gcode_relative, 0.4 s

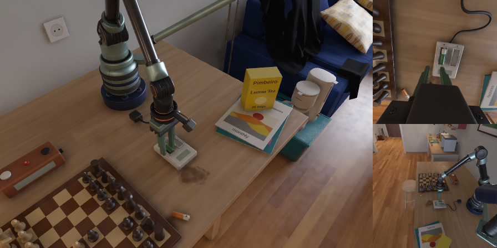R 326 185 74, -1 -1 -100, -74 67 0, 26. Camera 822 240 710, -68 0 -73, 2 100 -1

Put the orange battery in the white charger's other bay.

G91 G1 X88.9 Y18.6 Z1.6 A0.4 B-0.2 C11.4 S26.0
